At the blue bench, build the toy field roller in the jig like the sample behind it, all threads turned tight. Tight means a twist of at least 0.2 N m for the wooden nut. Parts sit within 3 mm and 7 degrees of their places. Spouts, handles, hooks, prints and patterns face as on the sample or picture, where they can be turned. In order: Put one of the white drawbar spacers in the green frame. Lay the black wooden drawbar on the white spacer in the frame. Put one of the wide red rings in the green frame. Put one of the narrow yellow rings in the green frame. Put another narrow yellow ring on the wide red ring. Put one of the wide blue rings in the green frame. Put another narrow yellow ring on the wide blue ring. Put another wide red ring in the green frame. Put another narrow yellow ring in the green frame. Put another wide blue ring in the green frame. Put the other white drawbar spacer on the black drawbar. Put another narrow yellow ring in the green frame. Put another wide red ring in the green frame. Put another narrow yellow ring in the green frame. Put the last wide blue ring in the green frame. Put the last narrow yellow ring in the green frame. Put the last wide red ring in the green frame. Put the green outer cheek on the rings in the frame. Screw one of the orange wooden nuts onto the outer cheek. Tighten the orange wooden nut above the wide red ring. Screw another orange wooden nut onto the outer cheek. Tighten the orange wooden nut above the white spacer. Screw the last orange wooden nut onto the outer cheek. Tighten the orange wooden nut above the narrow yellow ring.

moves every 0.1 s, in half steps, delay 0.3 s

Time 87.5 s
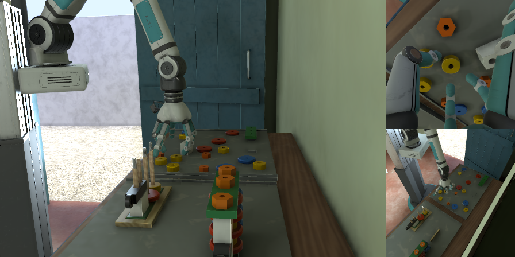C513 R484578521500600500599500487060t500462647i611464631m523530646r477530647l387463629e438426538

R497518499t500508500m493491500r506491500
R497508499t500506500m496495500r504495500
Rt500505499m496495499r503496499
Rt500504498i499500500m498498498r502498498l501501501
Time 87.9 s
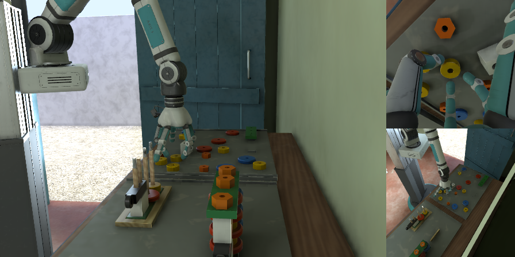C513 R484583521500600500599500487041t500472647i612463630m518524647r483523647l387463629e442430537

Rt500507496i497501502m497495497r504495497l504501504
Rt500509495i494502505m495494496r505493496l506502505
R498496501i494502505l506502505
R497480499i496502503l506502505
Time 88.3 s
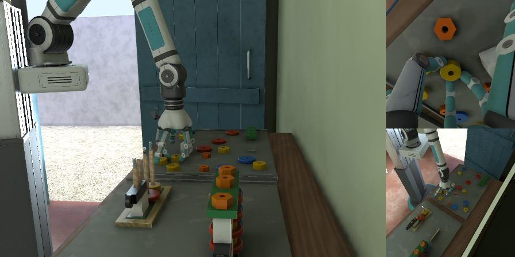C513 R484584521500600500599500487035t500475647i612463630m515521647r485520647l387463629e442430537

R497462495i498501502l506502505
R494444475i499500501m496494497l506502505
R491432452l506502504
R488436432
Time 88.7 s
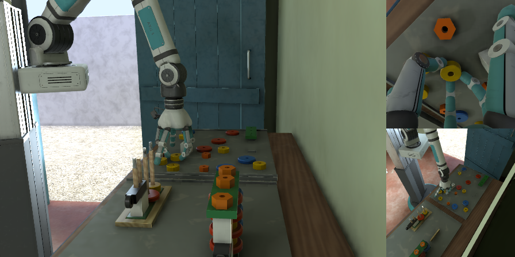C513 R484581521500600500599500487034t500476646i600468640m515521647r485520647l394466635e439427538

R487444420
R486446414l504501503
R486446414l505502503
R486448414l504501502
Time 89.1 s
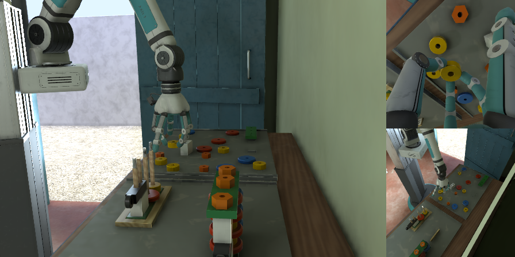C513 R482569512501600500599499487034t500476646i600467640m515521647r485520647l401468640e432421536

R486450414l500500499
R485454413l501500500
R484458408498500501500l503501502
R485466405l505502502
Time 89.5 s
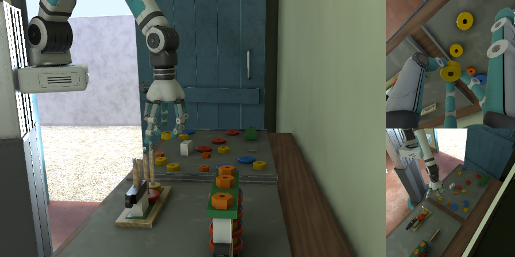C513 R479556490501600501599500487034t500476646i599467640m515521647r485520647l406469643e423418528

R485472405
R484480404
R484486404
R484494408
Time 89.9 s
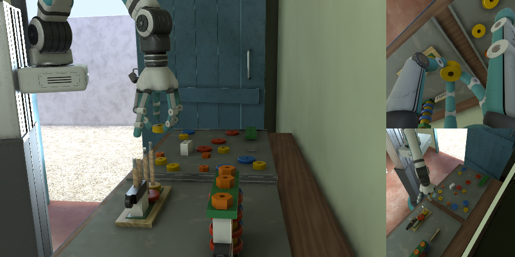C513 R477549472500600500599500487034t500476646i599467640m515521647r485520647l408470644e420419523

R486498414
R488506436
R493510462
R496506486
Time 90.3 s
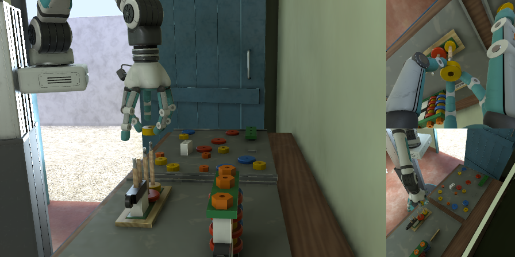C513 R474546450500600501599500487034t500476646i599467640m515521647r485520647l410471645e419425513

hold
hold
hold
R498508501
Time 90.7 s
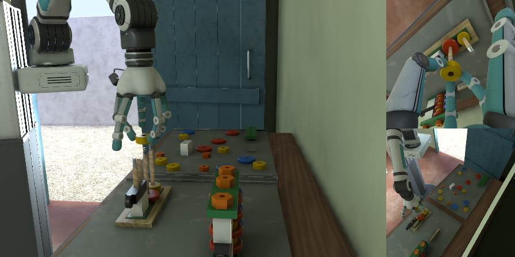C513 R472548440500600500599500487034t500476646i599467640m515521647r485520647l410471644e420429508

R497518499
R497524499
R498526501
R499530503
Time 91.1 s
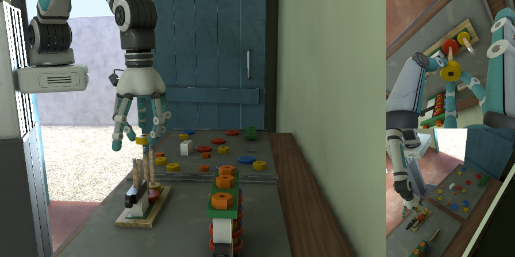C513 R472548440500600500599500487034t500476646i599467640m515521647r485520647l410471644e420430508

R499536503
R498550501
R498562501
R498570501
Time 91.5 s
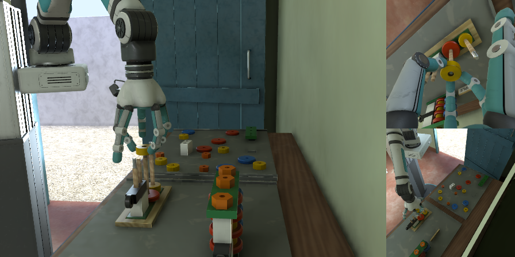C513 R472555440500600500599500487034t500476646i599467640m515521647r485520647l410471644e421433506

R499566503
R499552503
R498534501
R498516501
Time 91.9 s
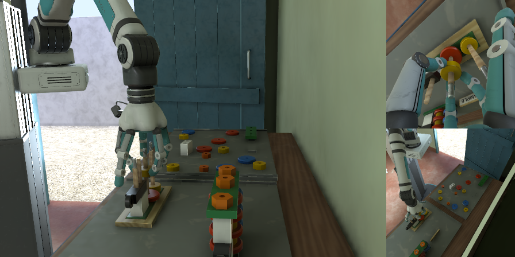C513 R472568440500600500599500487034t500476646i599467640m515521647r485520647l410471644e424440502

hold
hold
hold
hold
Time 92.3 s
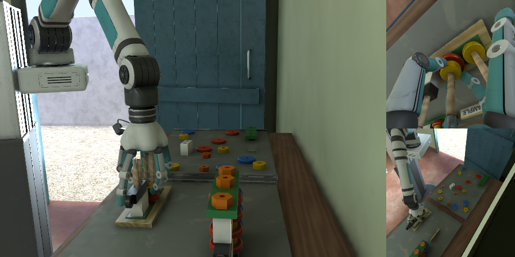C513 R472577440500600500599500487034t500476646i599467640m515521647r485520647l410471644e426445499

Rt500504498m498497498r503497498
R498498501500498500500t500501500i501500500m500499500r500499500
Rt500499500m500501500r500501500
R497494502m500501500r499501500
R497476502t500499500m500501500
R498454501m501501500r499501500l498499499
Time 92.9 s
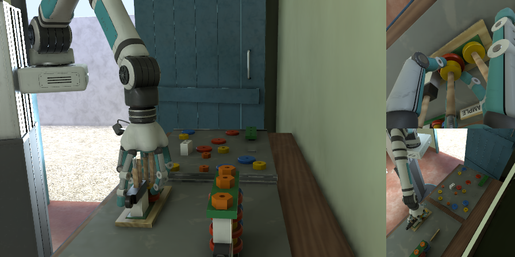C513 R472577440500600500599500488035t500475647i599468640m515521647r485520647l410471644e426445499

R498428501t500495500m503504500r497504500l497499499
R499406506t500492500i507498495m505506500r495507500l488496493
R501406523t500489500i510497492m506508500r494509500l484495490
R504422547t500488500m507509500r493510500l485495490
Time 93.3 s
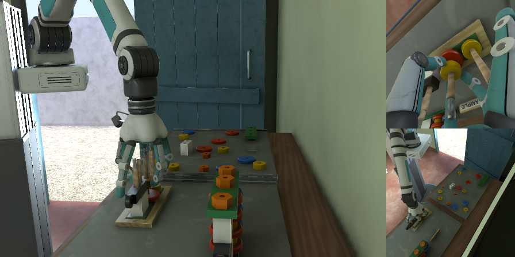C513 R472568440500600500599500488040t500473647i600467640m516523647r483522647l409471644e424439502

R508460576t500488500m507509500r493510500l488496491
R510496598t500491500i506498494m506508500r494508500
R511512607i507498494l496499496
R511514607i506498495l498499498
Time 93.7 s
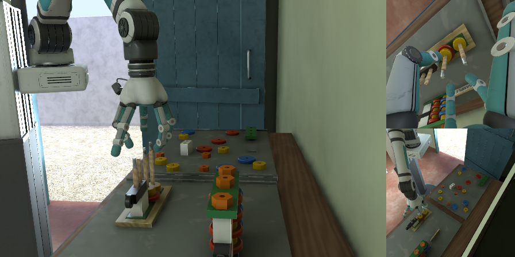C513 R473552450500600500599500488066t500458647i607465635m524533647r476533647l392465633e421427512

R511514607i503499497
R509514608i502499498
R509514608
R511514607
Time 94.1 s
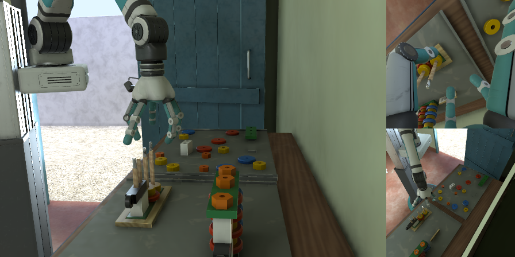C513 R476555473500600500599500488078t500453647i611464631m527538647r472538647l388463629e422421522

R510514605
R510514605
R511514607
R511514607
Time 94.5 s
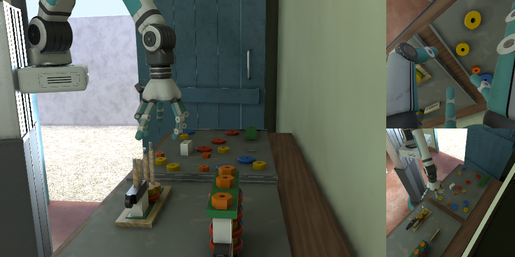C513 R478559497500600499599500488078t500453647i613463629m528538647r472538647l388463629e424417532

R510514605
R508514606
R508514606
R510514605
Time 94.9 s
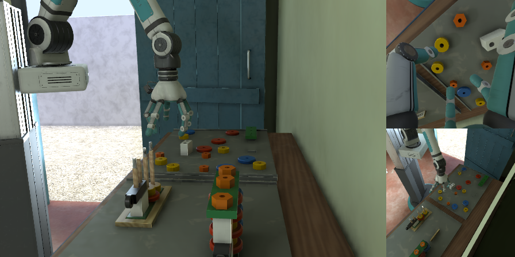C513 R480562518500600499599500488078t500453647i613463629m528538647r472538647l388463629e427416540

R510514605
R510514605
R512514604
R512514604
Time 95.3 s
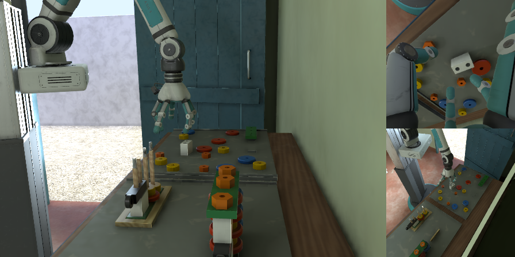C513 R483566545500600499599500488078t500453647i613463629m528538647r472538647l388463629e431416553

R510514605
R510514605
R510514605
R512514604
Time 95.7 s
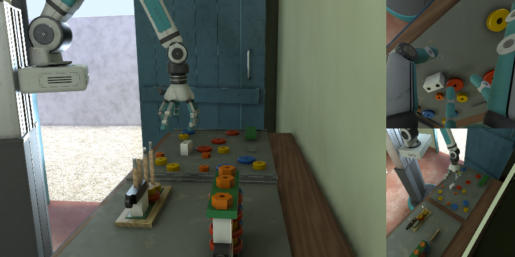C513 R486570569500600499599500488078t500453647i613463629m528538647r472538647l388463629e435419565

R512514604
R510514602
R509516601
R508518592
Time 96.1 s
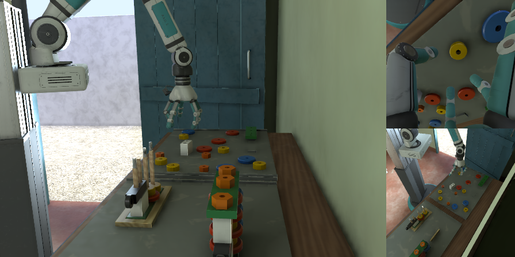C513 R488573590500600499599500488078t500453647i613463629m528538647r472538647l388463629e437422575

R506520565
R504520536
R501512513502502499500
R498504501
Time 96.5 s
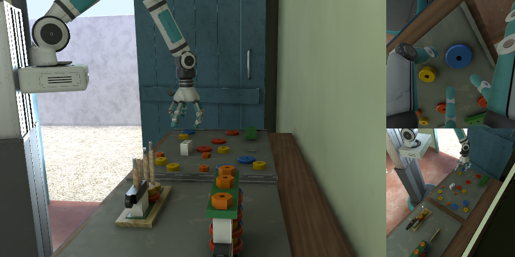C513 R490578612500600499599500488078t500453647i613463629m528538647r472538647l388463629e440429589

hold
hold
hold
hold
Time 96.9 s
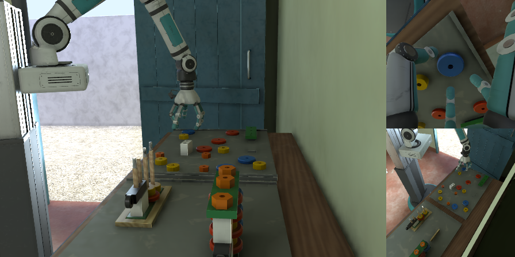C513 R491580614500600499599500487078t500453647i613463629m528538647r472538647l388463629e441431591

R500498496
hold
R500498496
hold
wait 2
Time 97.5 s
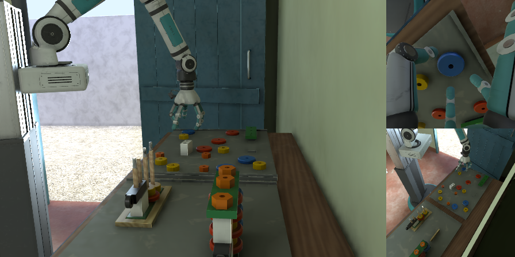C513 R491580614500600500599500487078t500453647i613463629m528538647r472538647l388463629e441431591

R499512498t500504500m498497500r503497500
R499524498t500507500m496494500r505494500
R499524498t500510500m494491500r506492500
R499518498t500511500m493490500r507491500
R499508498t500502499m499498499r501498499
Rt500505498i499501501m497496498r503495498l502501502
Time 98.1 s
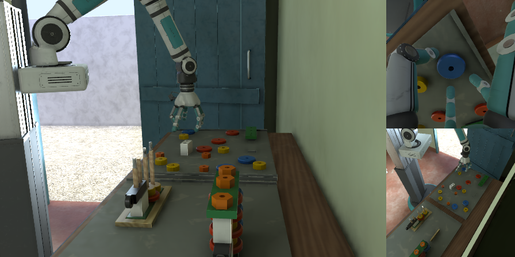C513 R491582614500600500599500487072t500457647i613463629m526536647r474536647l388463629e442433591

Rt500508497i496502504m495493497r505493497l506502505
Rt500510498i493502506m494493498l506502505
R499498498t500508498l506502505
R499496498i494502505l506502505
